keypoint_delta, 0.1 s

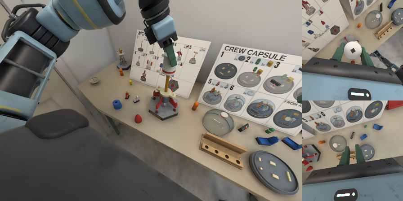R 415 196 171, 12 97 23, 87 0 -49, 18. L 67 166 335, 41 91 7, 16 0 -99, 47. Base. Camera 443, 0 75 66, 100 0 0

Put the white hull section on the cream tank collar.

L500505500499500505501500495 B500500500
